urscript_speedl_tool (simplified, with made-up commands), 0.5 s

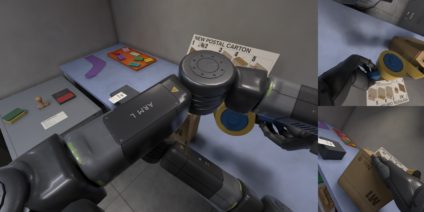R 1 420 384, 9 88 47, 17 -48 86, 29, tips 54 104 74, 26 143 97, 4 153 102, -18 145 98, -41 125 83. L 299 332 296, -21 14 97, -1 -99 14, 15, tips 10 -29 124, 31 -56 124, 6 -61 124, -12 -52 120, -27 -56 108. Base. Head 35 40. Camera 1359, -3 68 73, 100 4 0

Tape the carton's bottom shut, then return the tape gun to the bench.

right: speedl(in_tool([0.000, 0.000, 0.000, 0.00, 0.00, 0.00]), a=5)
right: rq_move(217)
right: set_thumb([0.009, -0.004, -0.001])
right: set_index([0.000, 0.000, 0.000])
right: set_middle([0.000, 0.000, 0.001])
right: set_ring([0.000, 0.000, 0.000])
right: set_little([0.000, 0.000, 0.000])
left: speedl(in_tool([-0.010, -0.001, -0.019, 0.00, -0.01, -0.05]), a=5)
left: rq_move(254)
left: set_thumb([0.009, -0.001, -0.002])
left: set_index([0.000, 0.004, -0.002])
left: set_middle([-0.001, 0.000, 0.002])
left: set_ring([0.000, 0.000, 0.000])
left: set_little([0.000, 0.000, 0.000])
set_base([0.000, 0.000, 0.000])
set_head([0.00, 0.00])
